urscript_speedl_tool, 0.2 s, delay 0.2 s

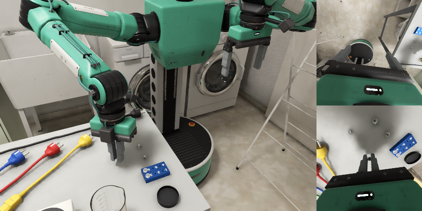R -115 471 433, 2 99 -13, 96 -5 -29, 11. L 246 280 602, 0 100 0, -92 0 -40, 110. Camera 507, 0 57 82, 100 0 0

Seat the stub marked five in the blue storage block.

speedl(in_tool([0.012, 0.055, -0.013, -0.30, 0.36, 0.84]), a=5) # right
rq_move(254) # right
speedl(in_tool([0.000, 0.000, 0.000, 0.00, 0.00, 0.00]), a=5) # left
rq_move(0) # left
